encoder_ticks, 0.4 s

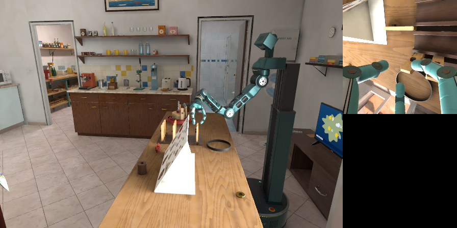R joints -18 39 96 48 -82 160, 545 306 167, 0 50 -87, -48 -76 -44, 48, tips 0 -32 152, 28 16 152, -28 16 152. Torso joints 630. Base. Camera 503 1736 635, 15 -95 -28, -99 -15 0
1848,2487,3135,2595,1112,3869,48,0,-32,152,28,16,152,-28,16,152,630,0,0,2048

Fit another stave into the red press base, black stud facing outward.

1848,2447,3104,2604,1158,3815,33,0,-23,152,21,12,153,-21,13,152,630,0,0,2048
